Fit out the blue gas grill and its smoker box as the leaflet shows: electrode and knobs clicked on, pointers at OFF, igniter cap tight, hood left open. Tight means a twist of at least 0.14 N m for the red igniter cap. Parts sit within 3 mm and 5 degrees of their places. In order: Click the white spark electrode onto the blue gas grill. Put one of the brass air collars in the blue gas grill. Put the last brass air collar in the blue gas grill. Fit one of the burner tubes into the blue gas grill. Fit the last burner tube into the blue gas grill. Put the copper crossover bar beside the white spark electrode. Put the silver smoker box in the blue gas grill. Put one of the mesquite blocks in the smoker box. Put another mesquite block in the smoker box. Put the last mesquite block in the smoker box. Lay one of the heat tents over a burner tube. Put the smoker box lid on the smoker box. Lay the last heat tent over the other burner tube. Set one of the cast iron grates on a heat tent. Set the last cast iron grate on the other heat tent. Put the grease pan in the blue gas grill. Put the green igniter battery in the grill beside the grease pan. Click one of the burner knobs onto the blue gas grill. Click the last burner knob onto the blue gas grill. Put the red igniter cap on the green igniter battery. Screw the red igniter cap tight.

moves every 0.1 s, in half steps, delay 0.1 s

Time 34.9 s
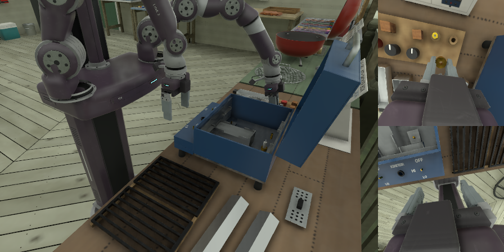C534 R489601417501600500448500415094e454485410 L597630475523596486448500415027e536526483

L468420439
L468420439
L466422437
L462432433
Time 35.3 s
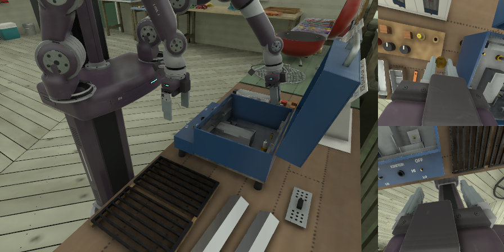C534 R489601417501600500448500415094e454485410 L591613462523596487448501415027e529511476

L458444427
L455468418
L453494412
L461526415
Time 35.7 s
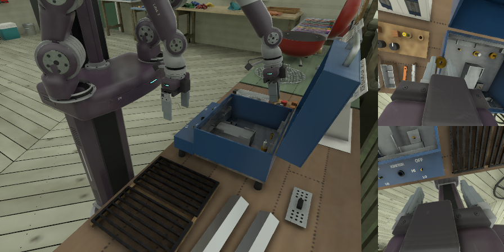C534 R489601417501600500448500415094e454485410 L583604445523596487448500415027e521501467

L475550423
L492566440
L504570454
L507558468
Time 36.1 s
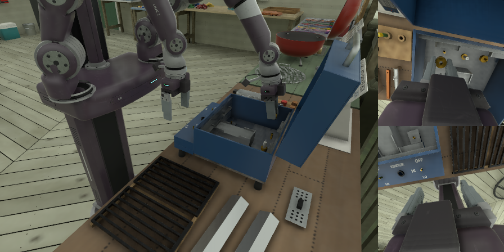C534 R489601417501600500448500415094e454485410 L579616430522597487448500415027e522507457

L505542480
L500528490
L498520498
L498510500
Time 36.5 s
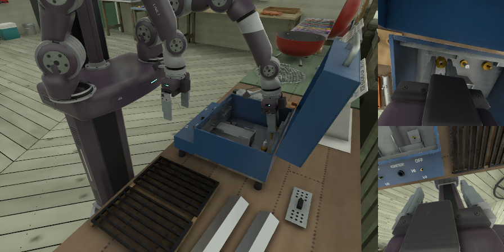C534 R489601417501600500448500415094e453485410 L580625427522597486448500415027e526516453

hold
hold
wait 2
L498506502
Re500500500 L498514502e510508494
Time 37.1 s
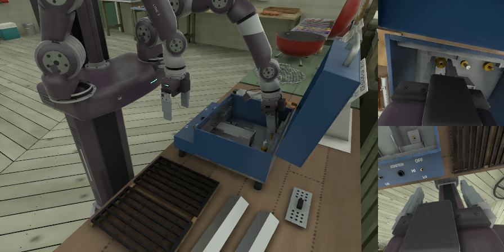C534 R489601417501600500448500415094e454485410 L580627427522597486448500415027e526518453

L498510502
hold
hold
hold
hold
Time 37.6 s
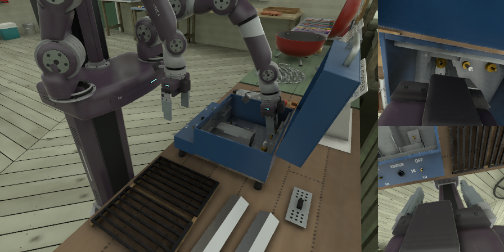C534 R489601417501600500448500415094e453485410 L580628427522597486448500415027e527518453

L498498500502500498500
L498500500
L496506500
L496510500
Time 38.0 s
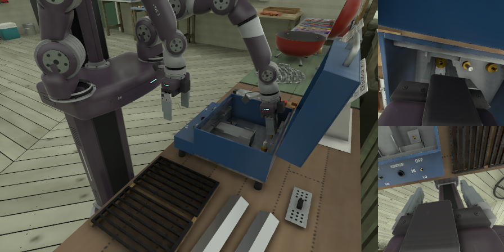C534 R489601417501600500448500415094e453485410 L580629427523596487448501415027e527519452

L498506500
hold
L498498500
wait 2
L498510500
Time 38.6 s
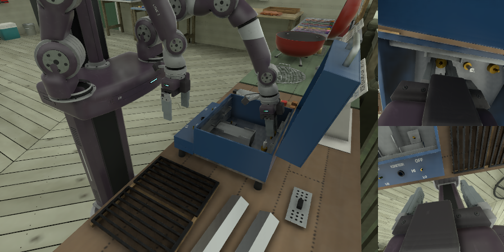C534 R489601417501600500448500415094e453485410 L580630427523596487448501415027e528520452

L498522500
L498524500
L498516500
L496508500
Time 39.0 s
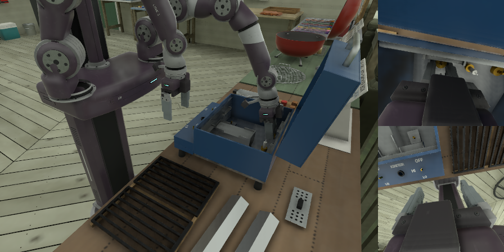C534 R489601417501600500448500415094e453485410 L580634427523597487448501415027e529523451

hold
hold
L498498500
hold
hold
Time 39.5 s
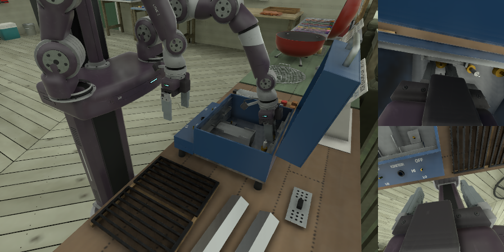C534 R489601417501600500448500415094e453485410 L580635427523596487448501415027e529524451

L498498500500500500513
hold
hold
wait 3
L498478500
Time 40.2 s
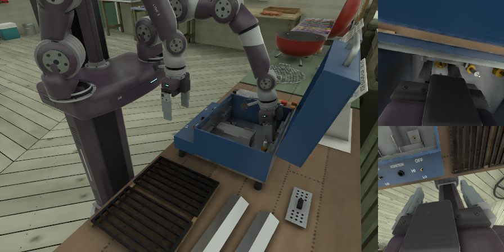C534 R489601417501600500448500415094e453485410 L580635427523597487448501415040e529524451

L496456502
L488434512
L477418523
L471406531
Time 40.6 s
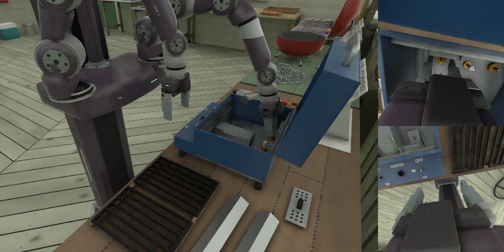C534 R489601417501600500448500415094e453485410 L579627428523596487448501415040e527517453

L467404537500500502500
L464414553498504508500
L460432569495506516500
L457454583493508522500
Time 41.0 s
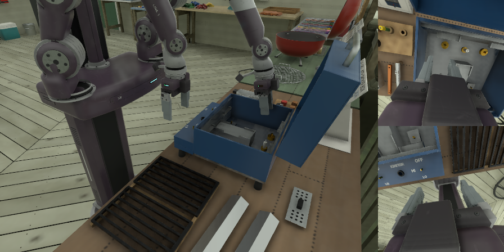C534 R489601417501600500448500415094e454485410 L573608436521597486447499415040e518500461

L459474595491510526500
L461492599491510528500
L461506601491510530500
L459518601491508530500
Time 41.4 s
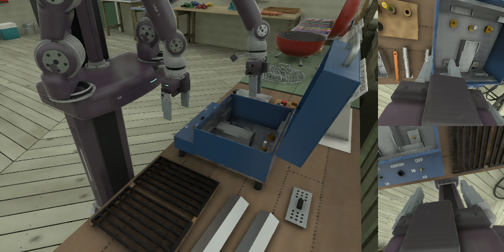C534 R489601417501600500448500415094e454485410 L564602456504598478443484420040e516494474

L459528597493508528500
L455544585495506524500
L454562568495504518500
L456578547498502510500
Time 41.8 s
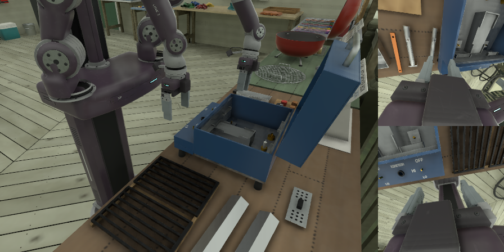C534 R489601417501600500448500415094e454485410 L555608476484595472443468424040e521500488

L461584527
L470570513
L480552509502500500500
L490534504
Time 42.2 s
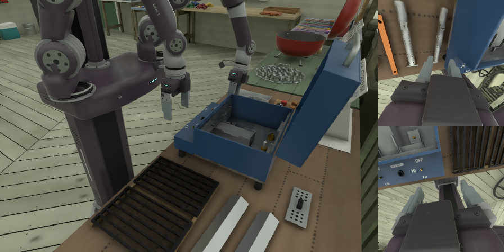C534 R489601417501600500448500415094e453485410 L548625483479593471444464426040e527510493

L496522502
L496510500
hold
hold
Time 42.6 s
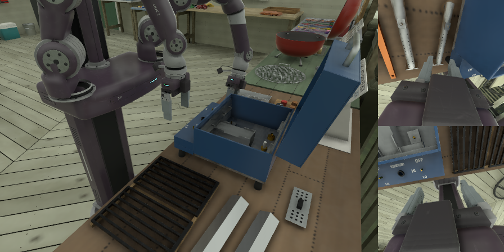C534 R489601417501600500448500415094e454485410 L546631483478593471444464425040e529515494

hold
hold
L496514496500500500492
L494530492
L492536490
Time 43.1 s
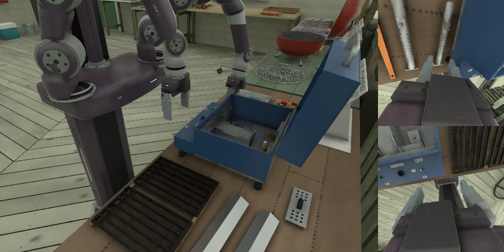C534 R489601417501600500448500415094e454485410 L546632483479593471444464425032e529515494

L490536488
L488536488
L488536488
L490530490
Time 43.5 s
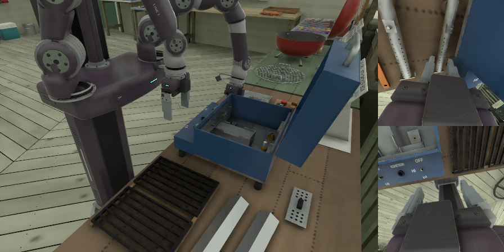C534 R489601417501600500448500415094e454485410 L545640481478593471444464425032e532522493

L492522494
L494512496
L496502498
hold
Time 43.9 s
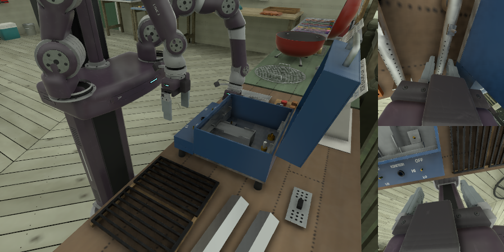C534 R489601417501600500448500415094e454485410 L544646479478593471444464425032e533527492

hold
L498498500500502500468
hold
hold
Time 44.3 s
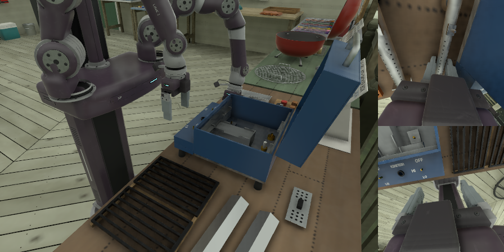C534 R489601417501600500448500415094e454485410 L544646479478593471444464426019e533527492

hold
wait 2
R494478490 L498482500
R491458478 L498462500
R477440459 L502436506
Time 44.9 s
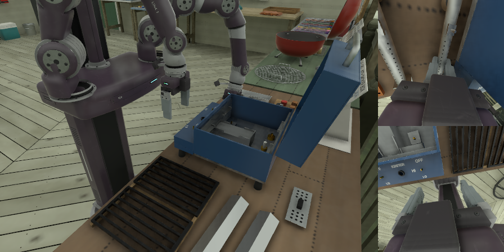C534 R489598415501600500448500415094e452484410 L544644479478593471443464426019e532526492

R466434441 L508414514
R448446426 L511400518500500500500
R435468420 L513394520
R427490417500500502500 L513392518
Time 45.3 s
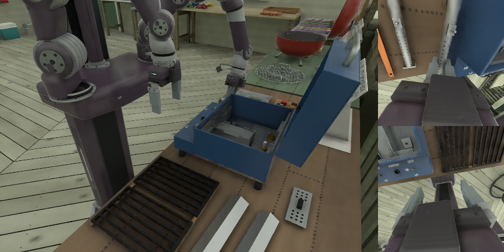C534 R481586402501600500448501415094e439476403 L546625482479594472443465425019e527512493

R423506417 L512392512
R419514417 L507400484500496500500
R417516417 L500414450498494500500
R417516417 L493444418498492500500
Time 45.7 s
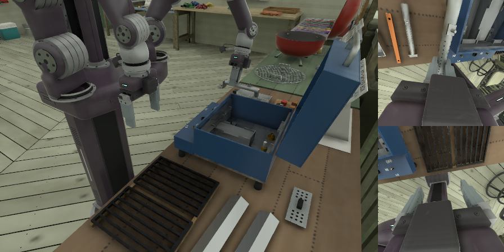C534 R465588385501600501448502415094e428474397 L548604482480594472445465424019e518497492

R419514417 L487472398498492500500
R421516417 L484488391498492500500
R421516417 L484492389498494500500
R419516417 L484494389498496500500
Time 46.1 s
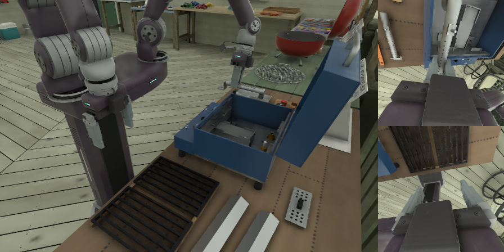C534 R446592365501600501448502415094e423474390 L545598457482594471449465421019e512491478

R417516419498500502500 L482494389
R415516423 L482496391
R412518427 L482500391
R412520437 L484506391
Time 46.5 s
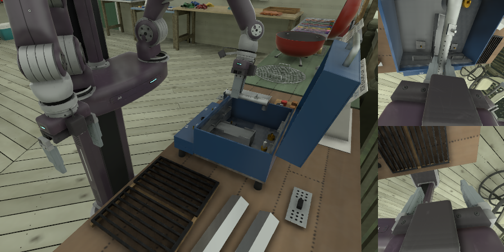C534 R431595350501600502448502415094e421476381 L543598437482594471450465421019e511491469

R418518449 L486512391498498500500
R437514464 L486522395
R457510479 L483536405
R478504491498500502500 L480560433
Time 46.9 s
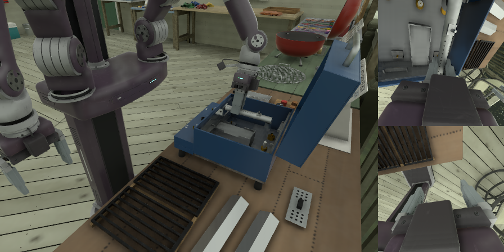C534 R416599340501600501448501415094e415479372 L540602414482594471451465420019e511495455

R492500500 L477578465
L480572487
L486554498
L492536500
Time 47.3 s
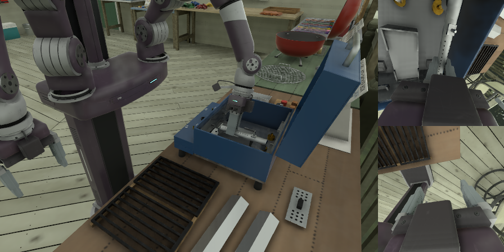C534 R414599339500600500448500415094e413480370 L536617406481594470451465420019e514505446

L496524502500500500500
L500512502
hold
hold
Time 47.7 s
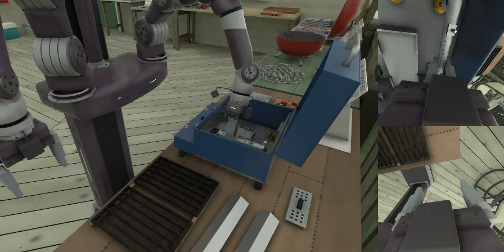C534 R414599339500600500448500415094e414480370 L535622406481594470451465420019e515510445

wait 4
L500498504
R498496504
hold
R500498502
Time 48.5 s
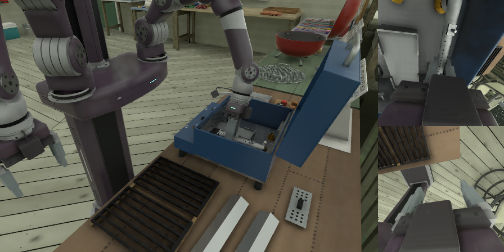C534 R414599339500600500448500415094e414480371 L535622406481594470451465420019e515510445

hold
L500500502
L500508502498500502500
L500514502
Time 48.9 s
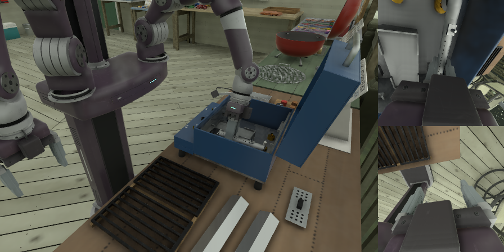C534 R414599339500600500448500415094e414480371 L535622406481594470451465420019e516510445

hold
L500502502498500500500
hold
hold
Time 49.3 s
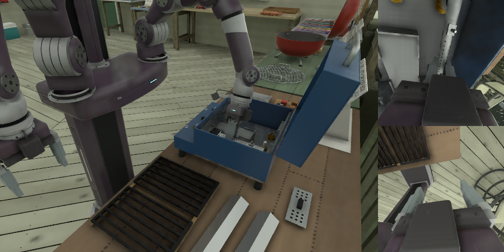C534 R414599339500600500448500415094e414480371 L536625406480593469451463421019e517512445

hold
L500496500
L500498500
L500506500
L500514502498498500500
